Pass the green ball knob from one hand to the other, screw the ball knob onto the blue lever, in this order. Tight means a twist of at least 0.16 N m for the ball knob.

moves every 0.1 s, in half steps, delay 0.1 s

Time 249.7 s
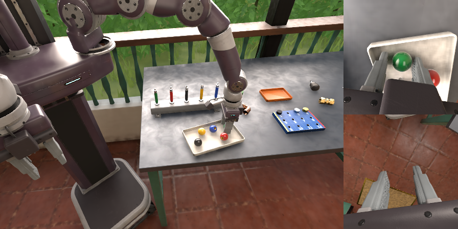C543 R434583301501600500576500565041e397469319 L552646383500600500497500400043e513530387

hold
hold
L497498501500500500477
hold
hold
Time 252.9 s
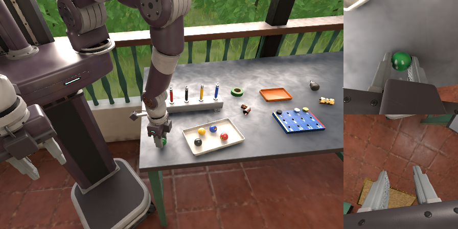C543 R434583301501600500576500565041e397470320 L484646366500600500467500405031e496521357

L500502500
L500502500
L497502501
L497502501
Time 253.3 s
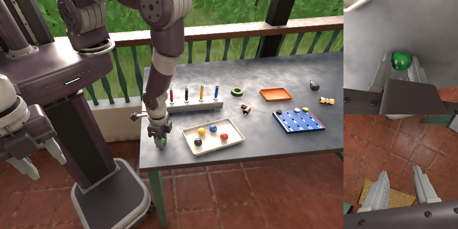C543 R434583301501600500576500565041e397470320 L484647366500600500467500405031e496522357

L497498501
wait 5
L497498501500500500517
hold
hold
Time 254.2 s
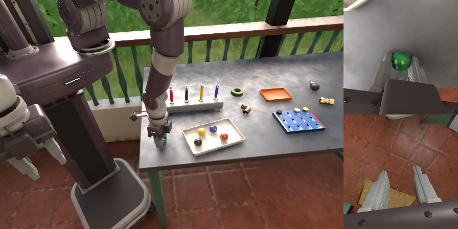C543 R434583301501600500576500565041e397470320 L484647366500600500467500405036e496522357

hold
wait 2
R509510514504510500500 L499480502
R519522528511520501500 L499458502
R525530538514524503500 L500444500
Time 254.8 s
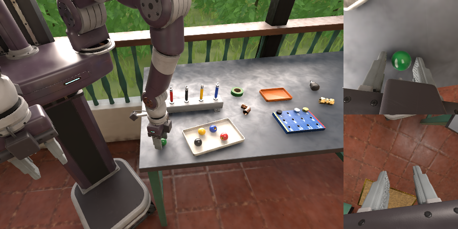C543 R435584302501600501578499562041e398470319 L484645366500600500467500405048e496520357

R529534543515528501500 L503436504496502498500
R533536545518532501500 L509438509492506494500
R532536547518532501500 L517444516487510491500
R532536547517532502500 L521452520483512489500
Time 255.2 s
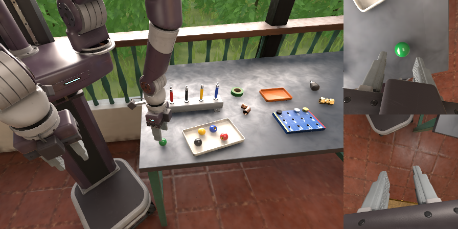C543 R442592311500599513590495544041e407477318 L485633367503600497466498406048e494507361

R534536546517532502500 L521458520482514488493
R534536546518532501500 L521460520483514486500
R534536546518534501500 L521460520483512486500
R533536545518532501500 L519462519482512488500
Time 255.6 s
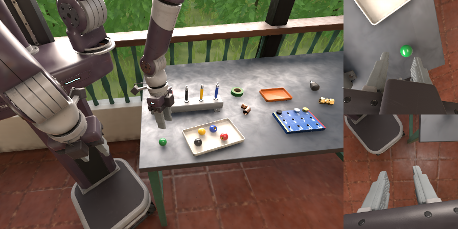C543 R450600321502597525598493521041e415485318 L490623371511598483456489411041e497499376

R534536546519532499500 L519460519480514487500
R535536544518532501500 L519460519480512487500
R535536544518534501500 L519460519482512488500
R535534544518534501500 L519458519483514486500
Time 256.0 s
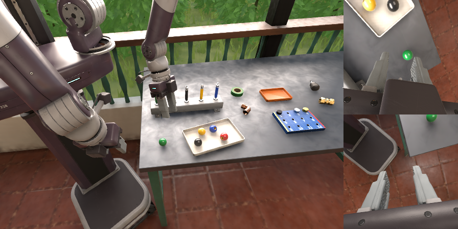C543 R458609331507593536600494496041e422494319 L495615375517593467446481418041e497493393

R534534543518532501500 L519458519483514486500
R534536543518532501500 L519458519480512487500
R536534542518534501500 L519460519480512487500
R536534542518534501500 L518460521482512488500
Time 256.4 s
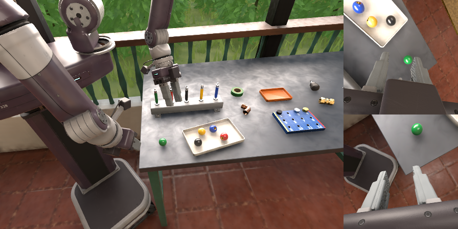C543 R466617340516588545596498471041e427504321 L499606379523585453437476426041e495488408

R537534540518532501500 L517458518482512488500
R535536541518532501500 L516460517482512488500
R533534540516532500500 L514464517483512489500
R531530535514530499500 L512470516487510491500
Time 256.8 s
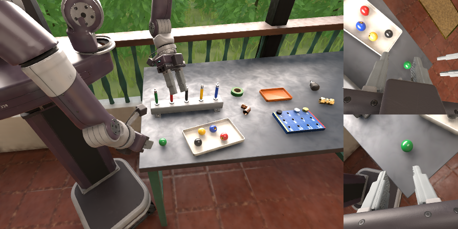C543 R474625350526582552586505449041e430515324 L504597384525576440428473436041e491484419

R527526530513526500500 L511474513489508492500
R521520525512520499500 L509476509490506493500
R517514518509516500500 L505480507492506494500
R509506509
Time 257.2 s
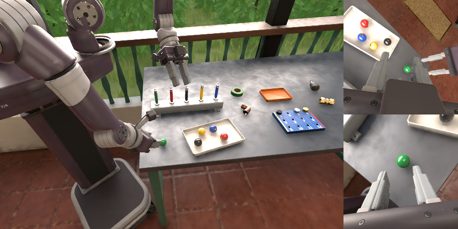C543 R481631357535577554575512435041e432524328 L506591387526569432422473443041e488483424

R501502503
L498498499498500499500
hold
hold
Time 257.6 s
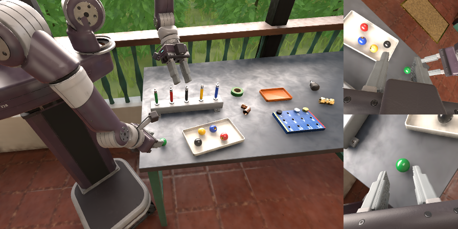C543 R482632358536576554572514432041e432525329 L507590387526567430421473445041e488483425

R510520515501502498500
R521540529
R523544533
R521540529
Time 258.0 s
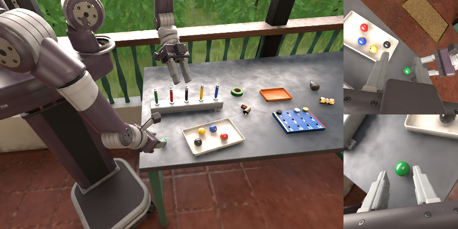C543 R485637361537575554572514432041e433531331 L507590387526567430421473445041e488483425

R514532521
R509520514
R505508507
hold
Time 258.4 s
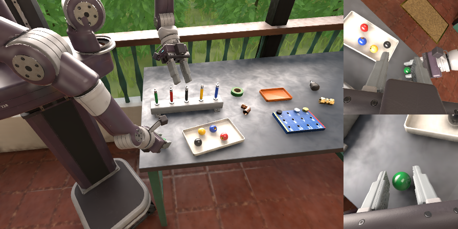C543 R489644366537575554572514432041e435539335 L507590387526567430421473445041e488483425

hold
hold
R497500501498500499479
hold
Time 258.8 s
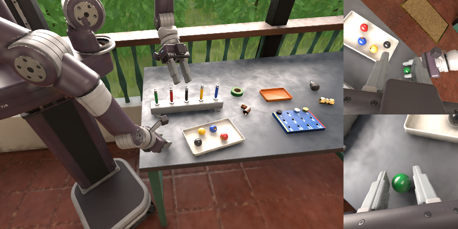C543 R489644367538575554572513432041e435539335 L507590387526567430421473445041e488483425

R498498499
hold
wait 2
R494468494 L501490503496502498500
R493434492 L502480505491506495500
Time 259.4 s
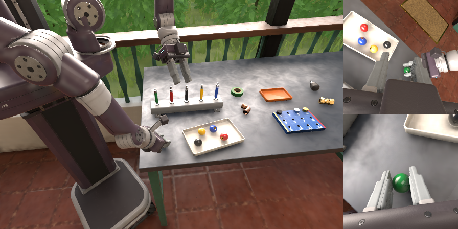C543 R489644367538575554572513432030e435539335 L507590387526567430421473445041e488483425

R496408491502502501500 L501474507489510492500
R501398494503506504500 L503472511485510490500
R516394500505514507500 L504468509483510489500
R533396506507522508500 L506466510483510489500
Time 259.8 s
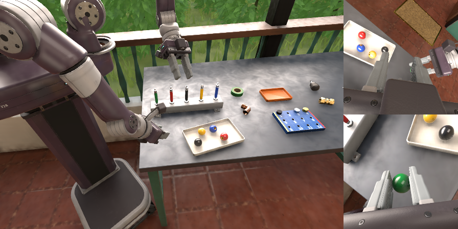C543 R489627365539575553570514430030e433522334 L508585389524559423416473452041e487483429

R543400512509528509500 L506466510483512489500
R551404516509532512500 L505466512482512488500
R553408515509534512500 L503464511482512488500
R553408515509534509500 L503466511483512489500
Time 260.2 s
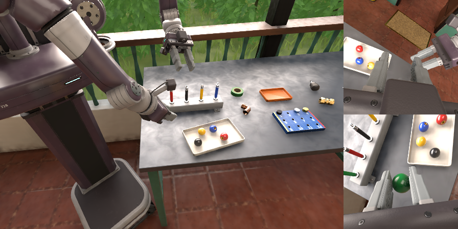C543 R498605367544575549552523418030e431505337 L510578391522547414411475463041e486484433

R554406513509534509500 L505466507484512487500
R551410514509532512500 L504468500483510489500
R545418513509530509500 L506478485485508490500
R540428510507528508500 L509488471487508491500
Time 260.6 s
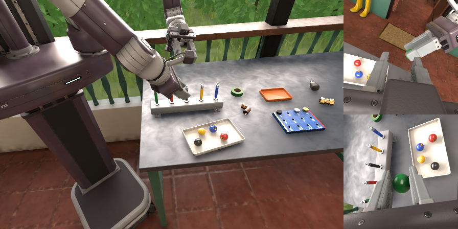C543 R510585370549576543528533410030e430494341 L511571393518534408406479474041e486485435

R532442508508524506500 L506496463
R525456504506518506500 L505504462496502498500
R512474502 L502506467
L500504475
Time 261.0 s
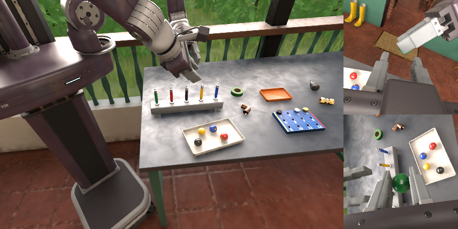C543 R518572372552576538510538408030e430489343 L513571386515528405404481479041e490488432

L499502486
hold
hold
R496498500500502500500
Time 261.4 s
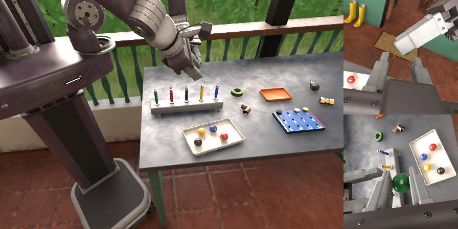C543 R518571372552577538510539408030e430489344 L513571382515528405404481479041e492488430

hold
hold
L494500481499502502500
L495504463499504506500
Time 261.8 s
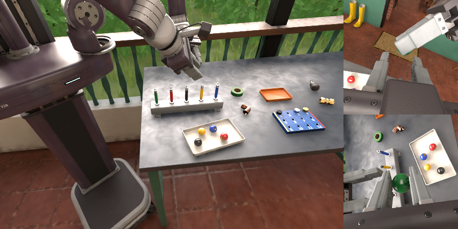C543 R518571372552577537509539408030e430489344 L513571382515528405404481479041e492488430

L498506458500504504500
L498506461
L498506470
L499504481
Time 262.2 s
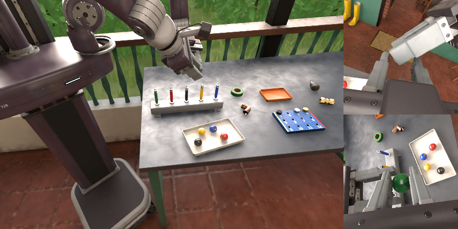C543 R518571372552577537509539408030e430489344 L513573374512528405404478482041e495489424

L498500492
hold
hold
hold
L498498499500500500479
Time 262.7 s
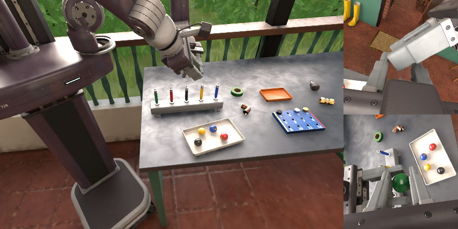C543 R518571372552577537509539408030e430489344 L514574371512528405404478482041e496490422

hold
hold
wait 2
L496498500
hold
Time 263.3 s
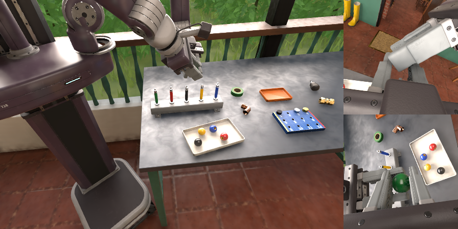C543 R518571372553576537509539408030e430489344 L514574371512528405404478482030e496490422

hold
R498498499500500500511
hold
hold
hold
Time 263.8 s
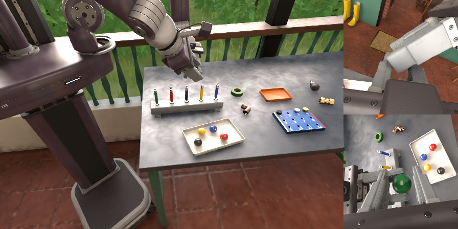C543 R518571372552577537509539408041e430489344 L514574371512528405404478482030e496490422

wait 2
R477472488
R457444475 L498498504
R451436469 L504506518496494498500
R455442474500498500500 L512516536496486495500
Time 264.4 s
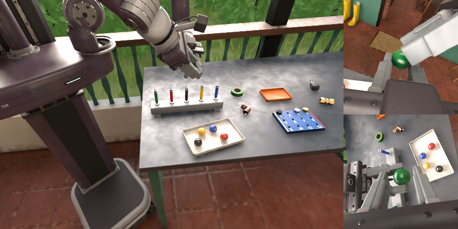C543 R514565369553576537509539408041e425483342 L514574371512528405404478482030e496490422

R465452481 L524526556495478493500
R472464485497498501500 L534534573495472493500
R482480491 L537538583493468492500
L538540586492466489500
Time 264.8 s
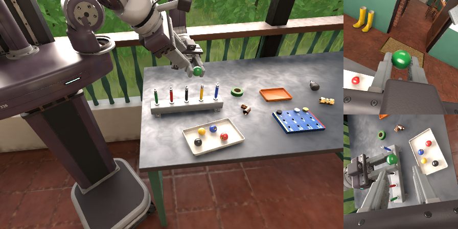C543 R507555365553576537510538408041e417474339 L519580383527523406407481469030e496498433

L537540588492466489500
L539540589494466490500
L538540591494466490500
L538540591491464491500
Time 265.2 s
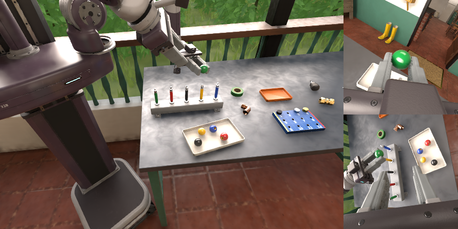C543 R506554364552577537510538408041e417474339 L528589402550514415416486448030e492513447

R497498501 L538540591491464491500
L535540587494466490500
L530544575495472493500
L523546558496478495500
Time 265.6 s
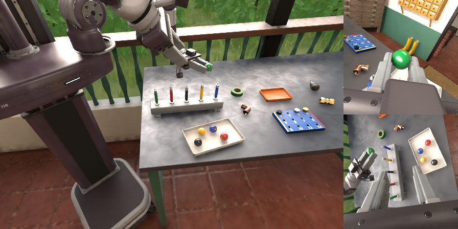C543 R506554365552577537510538408041e416474339 L536598422570504429430488430030e488528455

L512544532497484496500
L505540512
L501524503
hold
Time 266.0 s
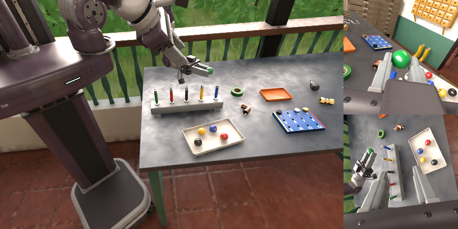C543 R506554365552577537510538408041e416474339 L539608431578500437438488423030e486541457

hold
hold
L516500479
L532502461
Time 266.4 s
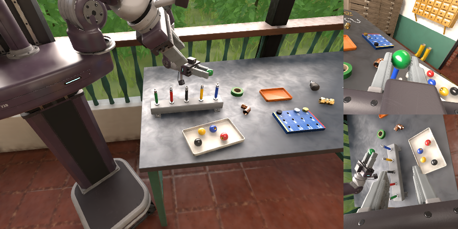C543 R506554365552577537510538408041e416474339 L539609431578501437438488423030e486541457

L536504458
L531506464
R496498498 L518512475
L506516489
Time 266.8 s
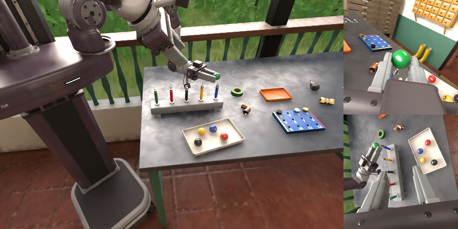C543 R506554364552577537510538408041e417474339 L547611423578501437438488423030e492543450

L501512498
L497506501
L498502499
L498502499
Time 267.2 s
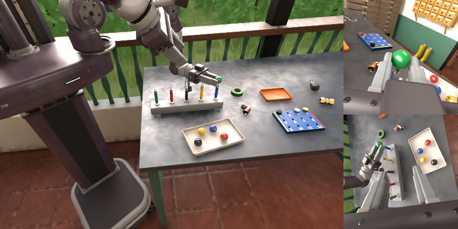C543 R506554364552577537510538408041e416473339 L548614422578501437438488423030e493546449

hold
hold
hold
L496496498501500498500
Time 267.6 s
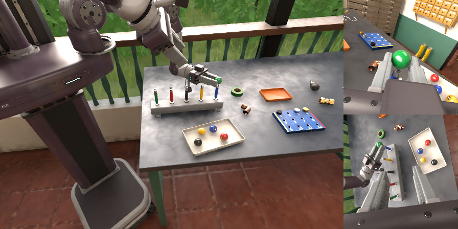C543 R506554365552577537510538408041e416473339 L548614422578501438438488422030e493546449

hold
L496496498501508498500
L497496496501520498500
L497498496501528498500
L497500496501528498500
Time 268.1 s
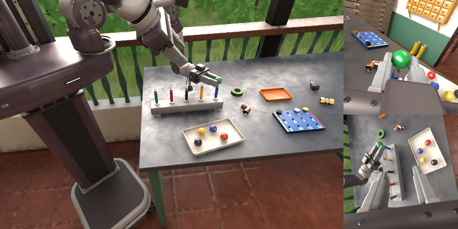C543 R506554365552577537510538408041e416473339 L548614422571501430430488429030e493547449

L497500496501528498500
L497500496502528501500
L497502496502522501500
hold
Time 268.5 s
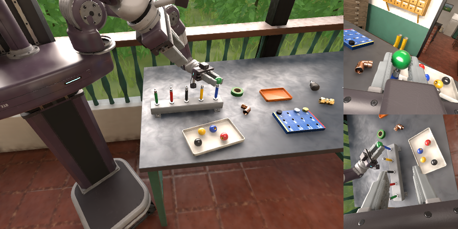C543 R506554364552577537510538408041e416473339 L548615422554501416416488447030e492553449

hold
hold
hold
L499494497
L499492497
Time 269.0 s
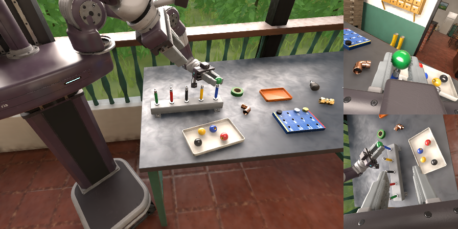C543 R506554365552577537510538408041e416473339 L548615422552501415415488448030e492554448

hold
hold
hold
L499492497499500497500
hold
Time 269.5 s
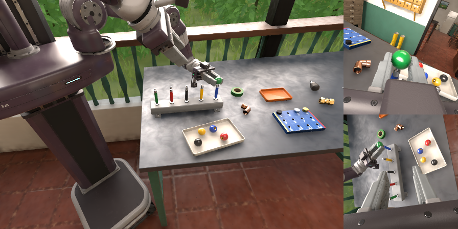C543 R506554365552577537510538408041e416473339 L548615422552502415415488448030e493553449

hold
L499490497
hold
L499488497
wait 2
L496496498500500500500
hold
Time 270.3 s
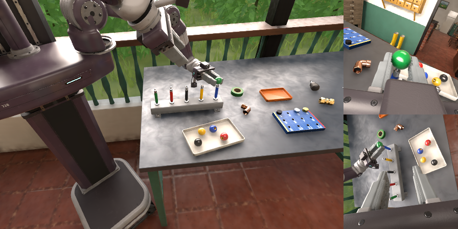C543 R506554365552577537510538408041e416473339 L548615422552502415415488448030e493553449

hold
hold
L498498499
hold
hold
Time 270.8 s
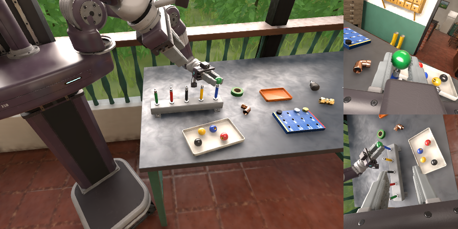C543 R506554364552577537510538408041e416473339 L548615422552502415415488448030e493553449

hold
L498498499500500500519
hold
hold
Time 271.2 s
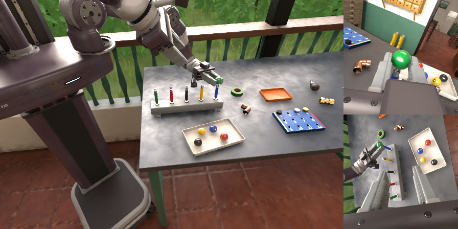C543 R506554364552577537510538408041e416473339 L548615422552502415415488448045e493553449

hold
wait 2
L499490497503492504500
L502486496505482512500
L503488499508478518500
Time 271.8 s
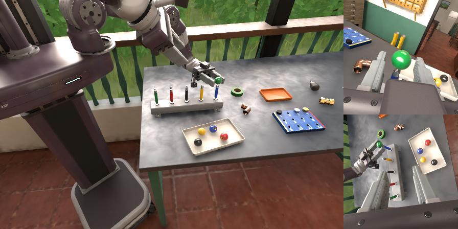C543 R506554365552577537510538408041e416473339 L548614421554503416417487446049e493551449

L503490499511476522500
L503492499512474525500
L500494500510472524500
L500494500510474524500
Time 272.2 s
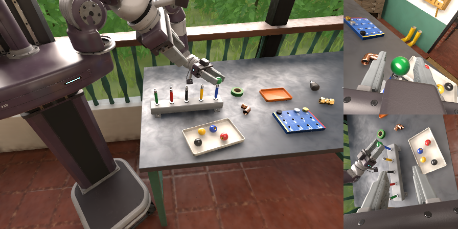C543 R506554364552577537510538408041e416473339 L549612421567519428432479430049e494536449

L500494500509474525500
L500494500510474524500
L502494501512474525500
L502494501512474525500
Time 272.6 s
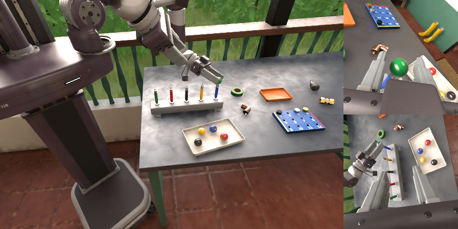C543 R506554364552577537510538408041e416473339 L549611422576536445452474416049e496523445

L502496501510474524500
L501496503510472524500
L503496504510472524500
L504498502512472525500
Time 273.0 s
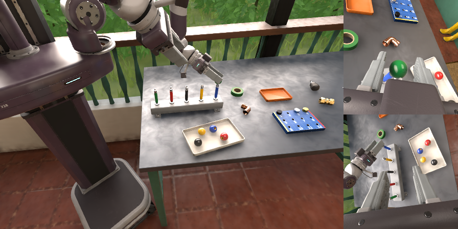C543 R506554364552577537510538408041e416474339 L550611422577554465475475406049e498511437

L505498503512472525500
L505496503510474524500
L505496503510474524500
L503496504511472526500
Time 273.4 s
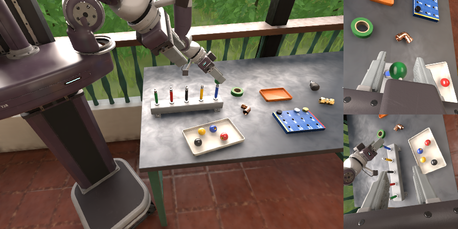C543 R506554364552577537510538408041e416474339 L551611423570570485500480402049e500502426

L501496503511472526500
L500498500508474527500
L498500499503476529500
L496502500497480530500
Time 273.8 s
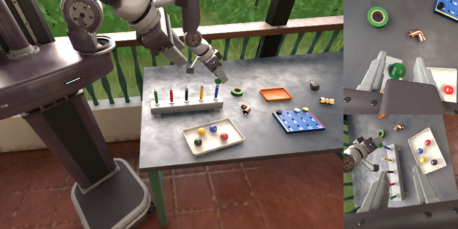C543 R506554364552577537510538408041e416474339 L552611424556583504523489403049e501496416

L494506499495482531500
L492508498494484533500
L490506497491486534500
L488504496490486531500
